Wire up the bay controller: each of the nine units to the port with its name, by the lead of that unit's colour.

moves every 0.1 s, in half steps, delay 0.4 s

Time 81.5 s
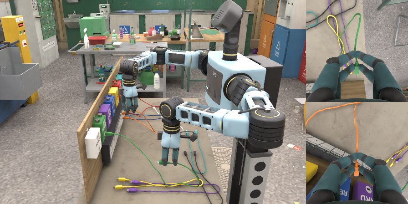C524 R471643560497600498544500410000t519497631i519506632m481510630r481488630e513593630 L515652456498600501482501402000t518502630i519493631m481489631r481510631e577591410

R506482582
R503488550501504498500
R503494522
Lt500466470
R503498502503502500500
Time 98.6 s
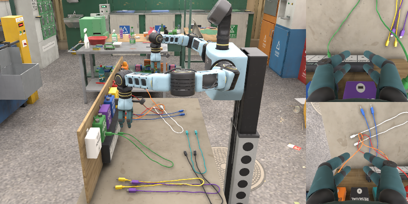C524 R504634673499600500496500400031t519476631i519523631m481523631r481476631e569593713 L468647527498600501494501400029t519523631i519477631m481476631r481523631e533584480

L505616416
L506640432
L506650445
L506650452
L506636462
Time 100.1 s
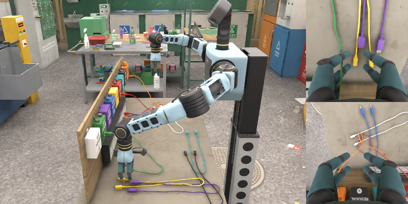C524 R504634673499600500496500400031t519476631i519523631m481523631r481476631e569593713 L470690488499600500495500400029t519523631i519477631m481477632r481523631e538601474

hold
L502498504
hold
hold
Lm500499500
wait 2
L506492502t500512500i500488500m500487500r500511500
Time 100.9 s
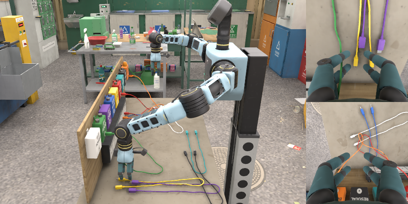C524 R504634673499600500496500400031t519476631i519523631m481523631r481476631e569593713 L470690489499600500495500400029t519523631i519477631m481477631r481523631e538601474

L511484506t500514500i500486500m500482500r500514500
L522466511m500486500r500512500
L531448518m500494500e526472479
L542428527m500499500
L548416533t500501500m500501500
L548408539500498500500
L545404544
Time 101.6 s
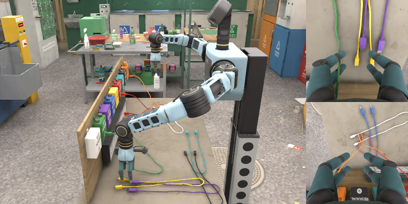C524 R504634673499600500496500400031t519476631i519523631m481523631r481476631e569593713 L472687490498600500495500400055t519536631i519465631m481462631r481535631e541598472

L540402547m500501500
L536400545
L531398538
L527396530
L522404521
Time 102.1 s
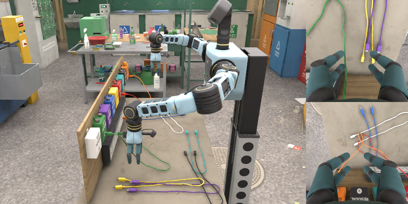C524 R504634673499600500496500400031t519476631i519523631m481523631r481476631e569593713 L482666499497600500496500400057t519537631i519464631m481462631r481537631e550593466

L516416512
L510442507
L506464505
L503482502
L503492500
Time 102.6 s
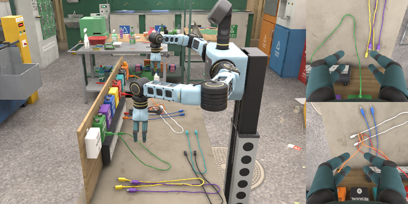C524 R504634673499600500496500400031t519476631i519523631m481523631r481476631e569593713 L487647505497600500496500400057t519537631i519464631m481463631r481537631e554590465

hold
hold
hold
hold
L503500500
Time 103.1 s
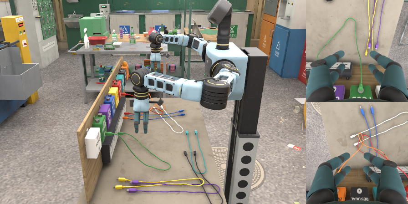C524 R504634673499600500496500400031t519476631i519523631m481523631r481476631e569593713 L487641505498600500496500400057t519537631i519464631m481463631r481537631e554589465

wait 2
L498502489t500488500i500512500m500512500r500488500
L494506475500502500500
L484516445t500488500i500512500m500512500r500488500
L471530418500504503500i500505500m500510500
L462556407500506503500t500494500i500505500m500505500r500495500e500506500
L455586414499506502500i500505500m500505500r500495500
L449614444499508502500t500492498i500512497m500511497r500489497
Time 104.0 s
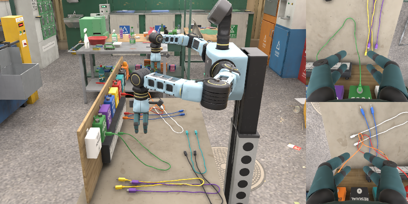C524 R504634673499600500496500400031t519476631i519523631m481523631r481476631e569593713 L487641503498600500495500400038t519527631i519473631m481472631r481528631e555589465

L447636478499508502500t500499500i500502500m500502500r500498500
L449648504499508502500t500501500
L452650517499506502500i500497501
L464632518
L478608513
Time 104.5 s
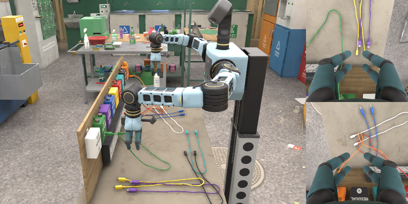C524 R504634672499600500496500400031t519476631i519523631m481523631r481476631e569592713 L477658487498600501491501400018t519517631i519483630m481483630r481517630e550592467

L491572508499502504500
L498542506
hold
L502506501
L502500501500500500500
